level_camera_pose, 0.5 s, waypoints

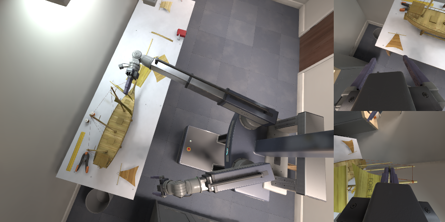R -156 841 354, -24 9 -97, -24 -97 -3, 5. L 22 1021 -179, -53 85 -8, -16 0 99, 80. Camera 2077, 10 96 28, 99 -10 0
R461710338476509403476403497005 L505755205447585492484500599080

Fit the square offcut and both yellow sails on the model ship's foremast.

R461709337476506403476403500000
